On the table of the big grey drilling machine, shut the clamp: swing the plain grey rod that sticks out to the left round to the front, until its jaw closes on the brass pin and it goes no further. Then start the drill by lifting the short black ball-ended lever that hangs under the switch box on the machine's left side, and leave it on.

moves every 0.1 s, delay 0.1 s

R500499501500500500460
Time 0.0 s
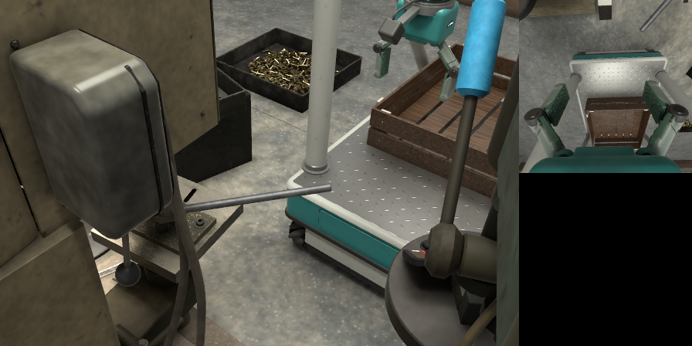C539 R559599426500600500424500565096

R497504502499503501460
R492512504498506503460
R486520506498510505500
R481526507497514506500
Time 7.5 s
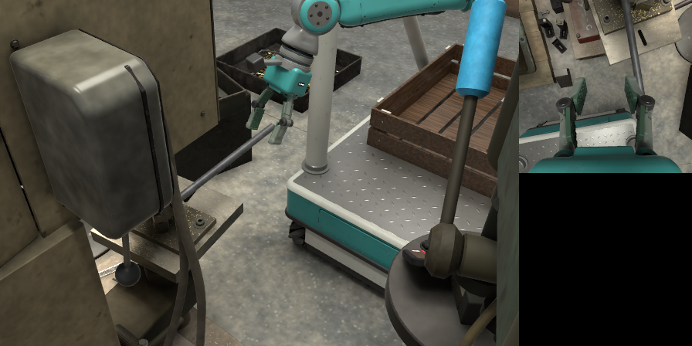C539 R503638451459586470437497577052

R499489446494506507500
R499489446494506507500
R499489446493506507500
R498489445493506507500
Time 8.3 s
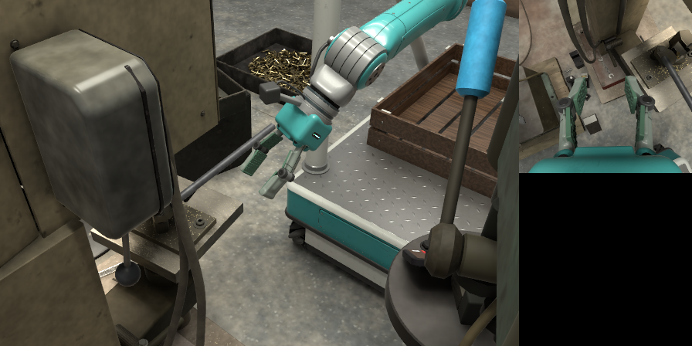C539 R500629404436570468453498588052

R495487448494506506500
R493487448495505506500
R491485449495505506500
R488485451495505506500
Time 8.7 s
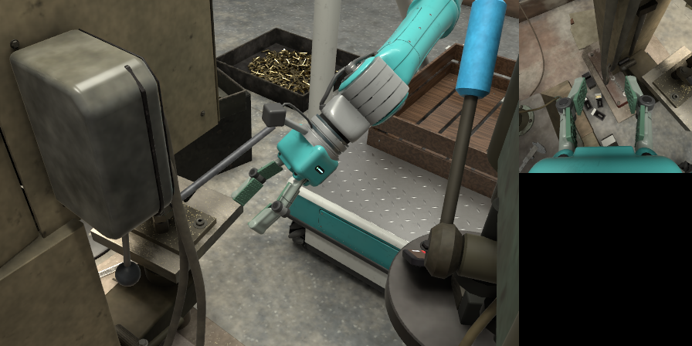C539 R497625384428562469461501592052

R483486452495505506500
R478487453495505506500
R473487456495505506500
R471489460495505506500
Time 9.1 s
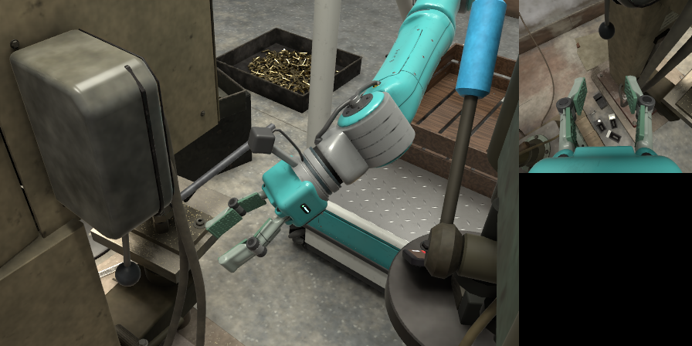C539 R488619362420552471468504595052

R472492468495504505500
R477494477496503504500
R487496489
hold
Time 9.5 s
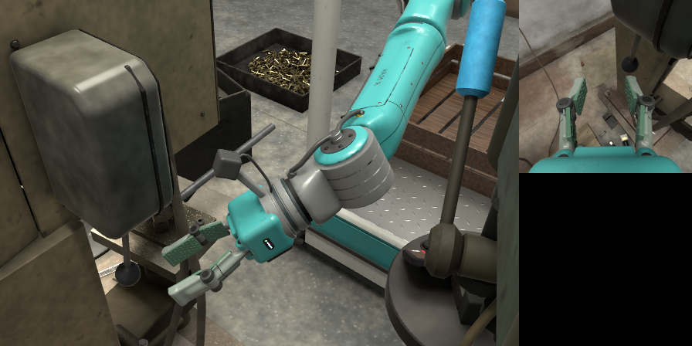C539 R477616349414544473474508596052

R500499501
hold
R500499501500501501500
R496501504499505501500
R491504506497510501500
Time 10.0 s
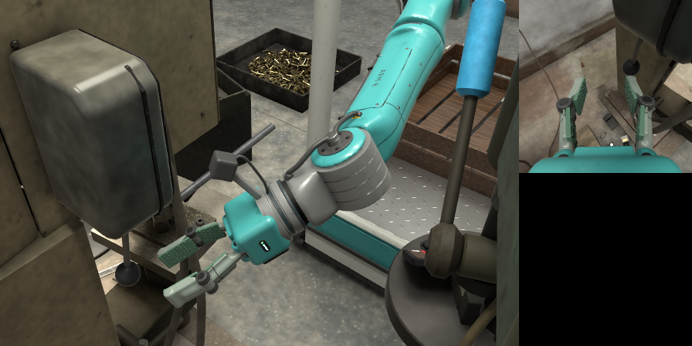C539 R476616349414544473474508596052

R487506508497514501500
R484506509497515501500
R483507509497515500500
R484507508497513500500
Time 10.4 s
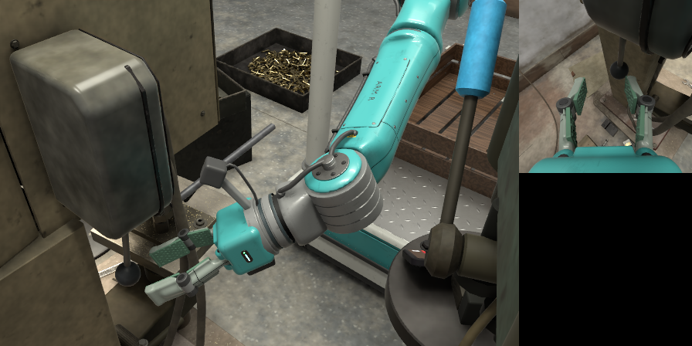C539 R470620353410541490495512599052

R483506507498511501500
R483506506498509500460
R486505504499505500460
R491504503500502500460
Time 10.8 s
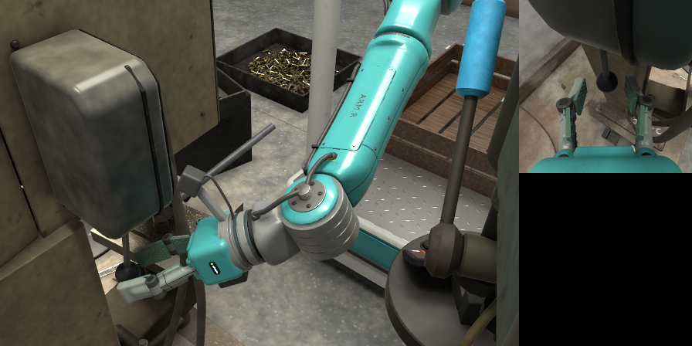C539 R463623355409541502509516598052

R495501501
R499499501500500500460
R500498500499500500468
hold
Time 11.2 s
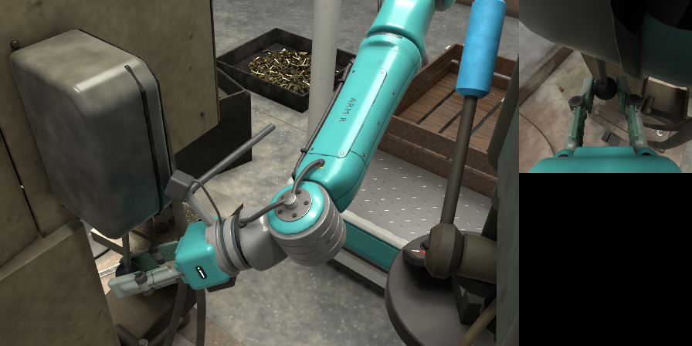C539 R460624356409540504511516598029

hold
hold
hold
R503499504506501499500
R506499508512501498500
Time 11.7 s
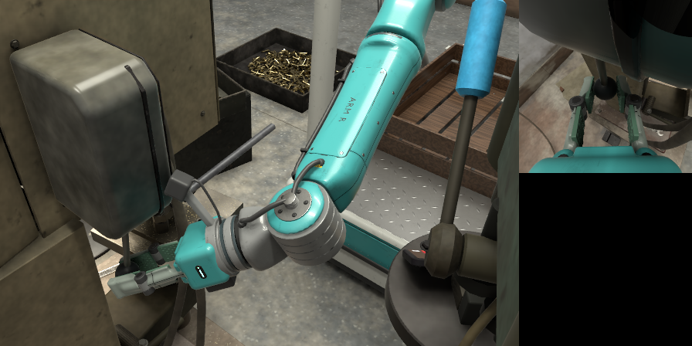C539 R461624356409541505511514598029

R508498510516501497500
R509497512518500497500
R509496512519499498500
R509495512518499498500
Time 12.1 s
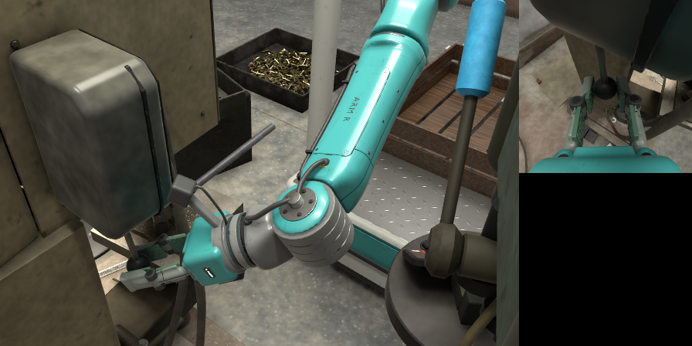C539 R464624360411543515511488599029

R509494511518498497500
R508493511517498497500
R507493509515497498500
R505493507512497499500
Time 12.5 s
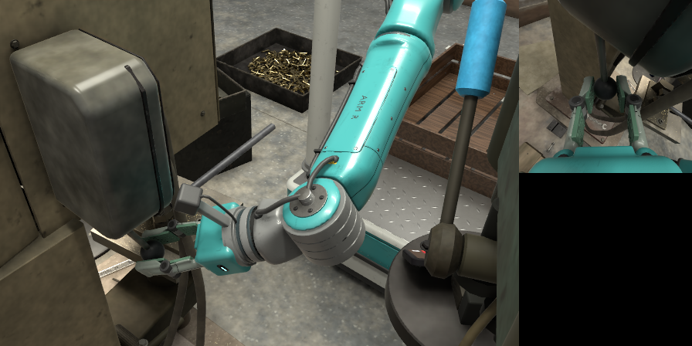C539 R468622364413543523506463593029

R503495504
R501497502501500500500
hold
hold
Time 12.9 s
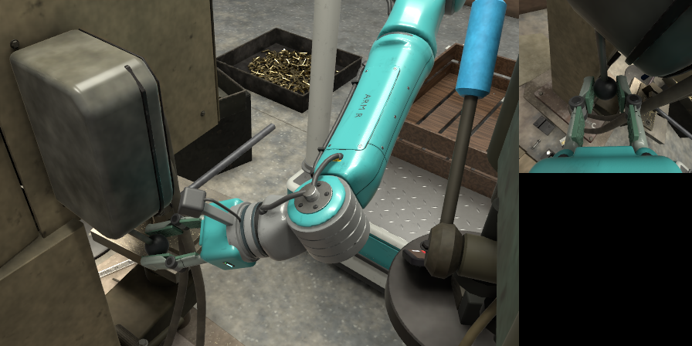C539 R468621365413543524504458591029

R501497501501500501523
hold
R502496501
hold
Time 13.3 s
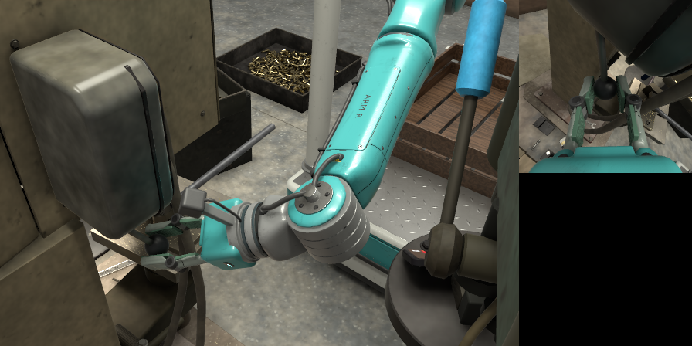C539 R468621365412542524504458591037

hold
hold
R501499500500499500500
R505497499498495499500
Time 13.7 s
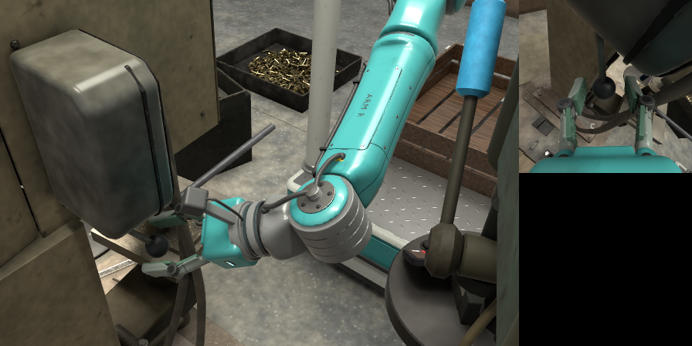C539 R469621365412542524504458590052

R509495498495491497500
R508495499493487497500
R505496500492484497500
R504497501492482497500
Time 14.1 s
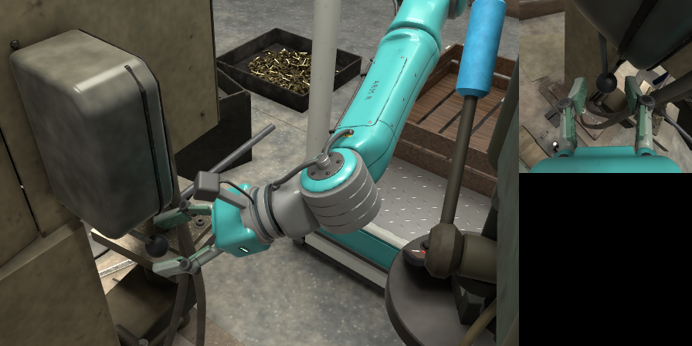C539 R472620364412547507488465593052

R506496500492482498500
R514494499493483499500
R523492498494485501540
R537489497498491505540
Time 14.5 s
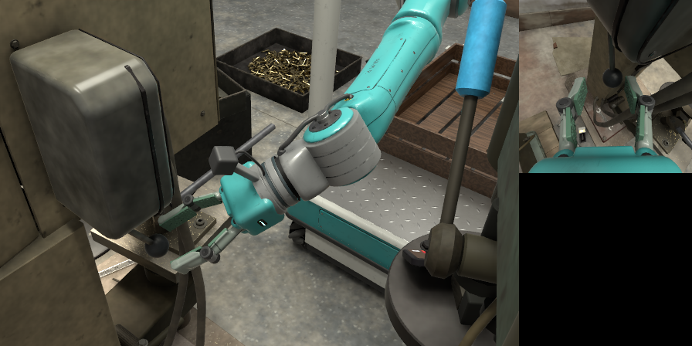C539 R478617363416548476461476589052

R546486497501497507540
R541486500501498506540
R530489505500496504500
R516494505
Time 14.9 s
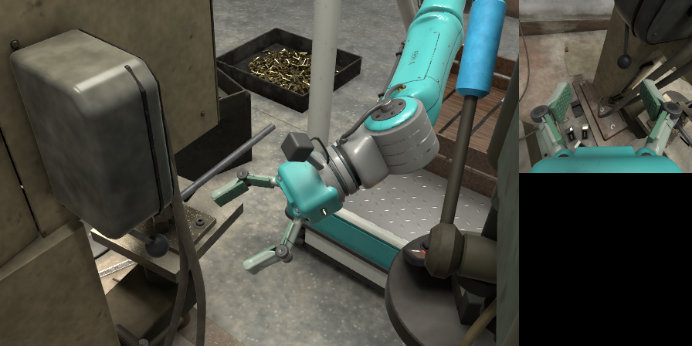C539 R494612363413542472459472587093

R505497502500499501500
hold
R500499501
hold
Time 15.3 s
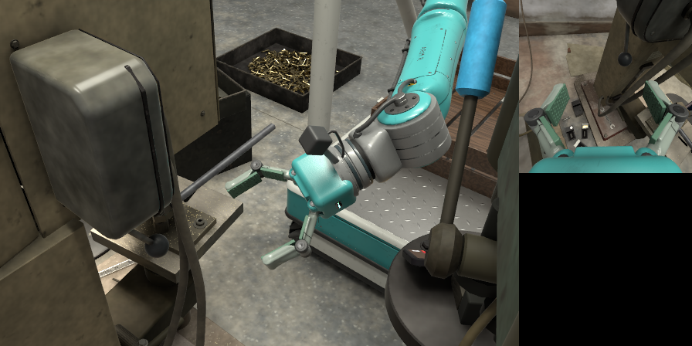C539 R496612364413541471458472586096

hold
hold
hold
hold
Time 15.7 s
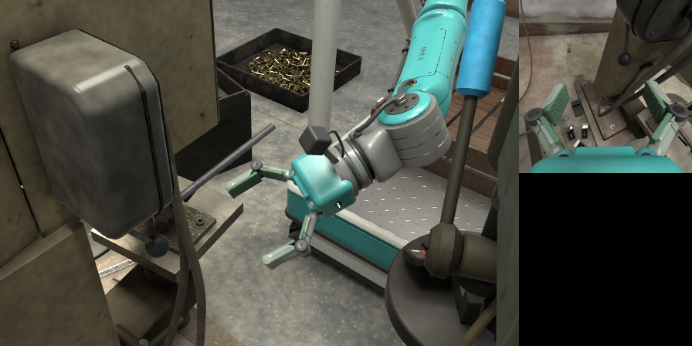C539 R496612364413541471458472586096

hold
hold
hold
hold
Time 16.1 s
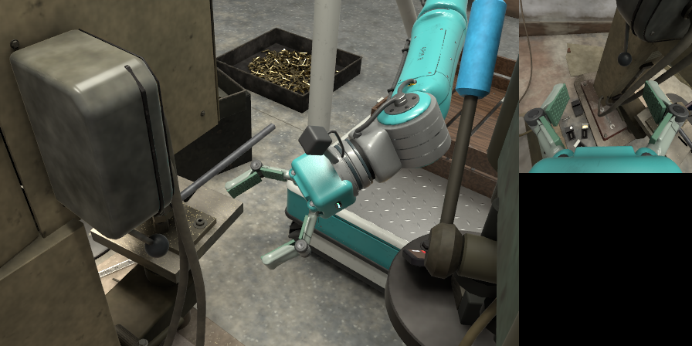C539 R496612364413541471458472586096

hold
hold
hold
hold
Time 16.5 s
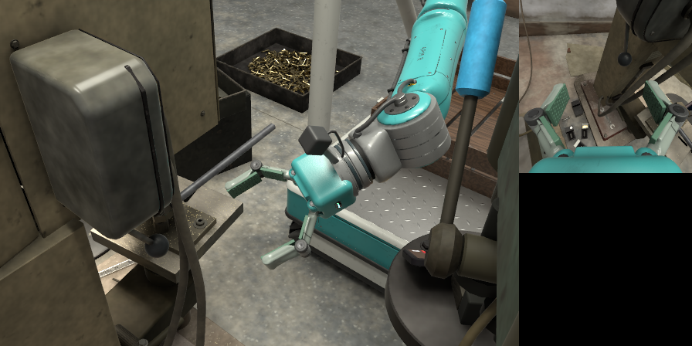C539 R496612364413541471458472586096

hold
hold
hold
hold
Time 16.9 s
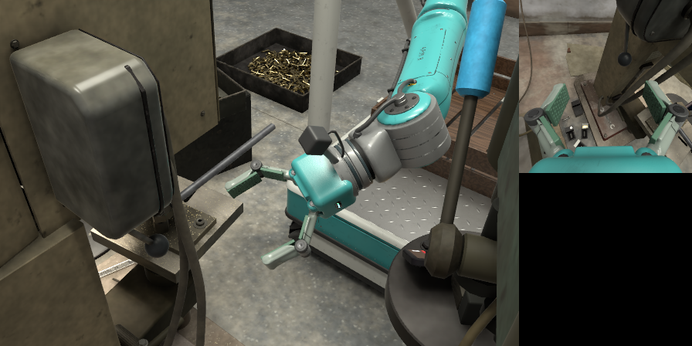C539 R496612364413541471458472586096

done
